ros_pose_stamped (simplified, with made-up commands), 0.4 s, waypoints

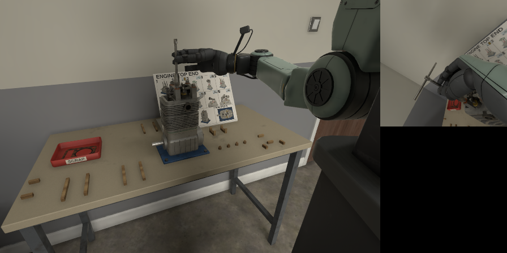R 449 312 1135, -42 91 -1, 91 42 -3, 3, tips 19 43 148, 31 65 149, 8 65 149, -14 52 68. Base. Camera -214 221 1218, 89 7 -45, 8 -100 -1
pose: {position: {x: 0.4487, y: 0.3121, z: 1.1346}, orientation: {x: -0.391, y: -0.593, z: -0.369, w: 0.599}}
gripper: {position: 0.0029}
thumb: {thumb_x: 0.0193, thumb_y: 0.0431, thumb_z: 0.1484}
index: {index_x: 0.0307, index_y: 0.0648, index_z: 0.1490}
middle: {middle_x: 0.0080, middle_y: 0.0654, middle_z: 0.1493}
ring: {ring_x: -0.0142, ring_y: 0.0521, ring_z: 0.0678}
base: {forward: 0.0000, left: 0.0000, turn_left: 0.000}

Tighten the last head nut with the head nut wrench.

pose: {position: {x: 0.4505, y: 0.3126, z: 1.1317}, orientation: {x: -0.358, y: -0.606, z: -0.354, w: 0.615}}
gripper: {position: 0.0000}
thumb: {thumb_x: 0.0206, thumb_y: 0.0573, thumb_z: 0.1434}
index: {index_x: 0.0298, index_y: 0.0606, index_z: 0.1474}
middle: {middle_x: 0.0071, middle_y: 0.0549, middle_z: 0.1439}
ring: {ring_x: -0.0142, ring_y: 0.0521, ring_z: 0.0677}
base: {forward: 0.0000, left: -0.0001, turn_left: 0.000}
